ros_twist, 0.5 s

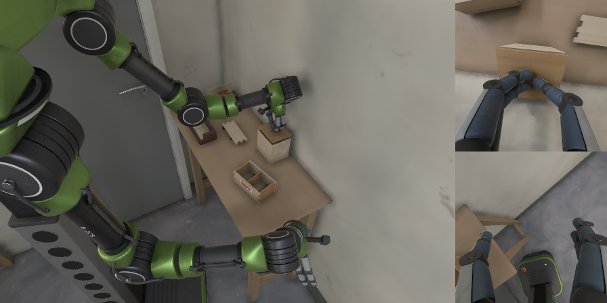R 591 -216 173, 42 0 -91, -23 -97 -11, 126, tips 0 -75 146, 12 74 147, -12 74 147. L 614 344 149, 0 -3 -100, -36 93 -3, 3, tips 0 11 145, 12 -8 146, -12 -10 147. Base. Camera 360 -572 1005, 4 68 -73, 99 -10 -4

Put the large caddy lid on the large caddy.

right_twist: {linear: {x: 0.000, y: 0.000, z: 0.000}, angular: {x: 0.00, y: 0.00, z: 0.00}}
right_gripper: {position: 0.126}
right_thumb: {thumb_x: 0.000, thumb_y: 0.000, thumb_z: 0.000}
right_index: {index_x: 0.000, index_y: 0.000, index_z: 0.000}
right_middle: {middle_x: 0.000, middle_y: 0.000, middle_z: 0.000}
left_twist: {linear: {x: 0.000, y: 0.000, z: -0.018}, angular: {x: -0.01, y: 0.00, z: 0.00}}
left_gripper: {position: 0.000}
left_thumb: {thumb_x: 0.000, thumb_y: 0.000, thumb_z: 0.000}
left_index: {index_x: 0.000, index_y: 0.000, index_z: 0.000}
left_middle: {middle_x: 0.000, middle_y: 0.000, middle_z: 0.000}
cmd_vel: {linear: {x: 0.000, y: 0.000}, angular: {z: 0.000}}
